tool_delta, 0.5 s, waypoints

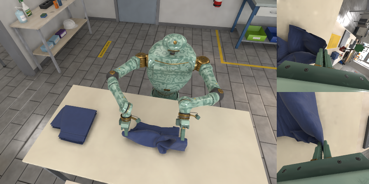R -107 1013 521, -4 93 -35, -12 -36 -93, 6. L 241 926 440, -8 70 -71, -9 -71 -70, 3. Base. Camera 1106, -2 75 66, 100 3 0

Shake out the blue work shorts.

R502509527498500500498 L510479567497500500497
